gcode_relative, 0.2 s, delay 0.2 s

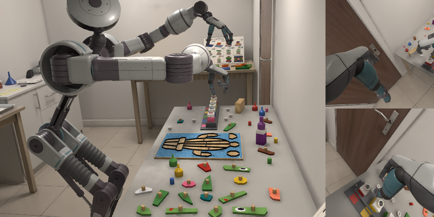R 707 327 116, 1 0 -100, 92 39 1, 26, tips 21 26 153, 22 90 155, 9 54 91. L 699 636 355, 0 0 -100, -96 30 0, 119, tips 22 14 152, 30 -130 154, 6 -130 154. Base. Camera 766 -1417 557, -21 93 -29, 98 20 -8

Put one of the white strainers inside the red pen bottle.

T1 G91 G1 X12.6 Y-5.8 Z-5.2 A-0.2 B0.0 C13.7 S25.6
